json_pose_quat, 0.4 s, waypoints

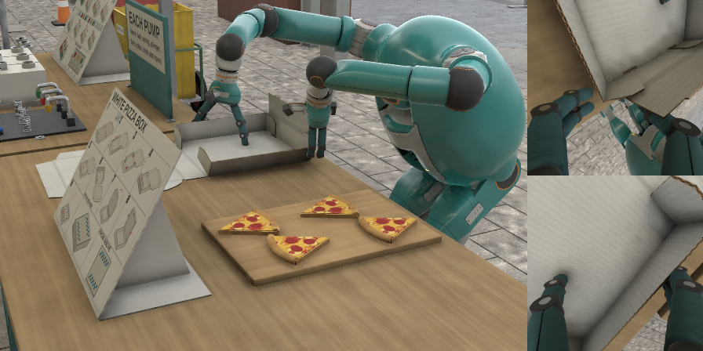R 632 -99 27, 11 -9 -99, 60 -78 14, 126, tips 0 -77 145, 12 76 146, -12 73 147. L 483 148 58, -20 -47 -86, -35 -78 51, 60, tips 0 39 145, 12 -39 147, -12 -38 147. Base. Camera 1320 1634 647, -40 -84 -37, -90 43 0
{"right": {"position": [0.632, -0.099, 0.027], "rotation": [0.060, 0.944, 0.322, 0.037], "gripper": 0.126, "thumb": [0.000, -0.077, 0.145], "index": [0.012, 0.076, 0.146], "middle": [-0.012, 0.073, 0.147]}, "left": {"position": [0.483, 0.148, 0.058], "rotation": [0.261, 0.943, -0.200, -0.049], "gripper": 0.060, "thumb": [0.000, 0.039, 0.145], "index": [0.012, -0.039, 0.147], "middle": [-0.012, -0.038, 0.147]}, "base": [0.000, 0.000, 0.000]}

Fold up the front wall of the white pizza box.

{"right": {"position": [0.631, -0.100, 0.017], "rotation": [0.077, 0.940, 0.331, 0.036], "gripper": 0.119, "thumb": [0.000, -0.068, 0.149], "index": [0.012, 0.071, 0.148], "middle": [-0.012, 0.074, 0.147]}, "left": {"position": [0.486, 0.125, 0.069], "rotation": [0.357, 0.909, -0.201, -0.075], "gripper": 0.059, "thumb": [0.000, 0.039, 0.146], "index": [0.012, -0.038, 0.147]}}
